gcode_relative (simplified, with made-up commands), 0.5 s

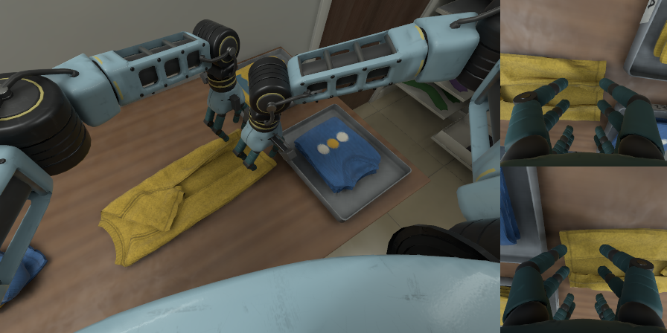R 406 -112 72, 7 3 -100, -42 91 0, 44, tips 19 -30 131, 19 30 131, -19 30 131, -19 -30 131. L 506 -63 73, -9 -3 -100, 42 -91 -1, 43, tips 18 29 131, 19 -29 131, -19 -29 131, -19 30 131. Base. Head -14 60. Camera 118 -17 541, 48 -12 -87, -25 -97 0

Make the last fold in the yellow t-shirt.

T1 G91 G1 X4.0 Y-7.5 Z-41.0 A-1.1 B2.2 C0.0 S44.0
T2 G91 G1 X-1.4 Y-5.3 Z-40.2 A0.9 B-2.3 C-0.5 S43.0
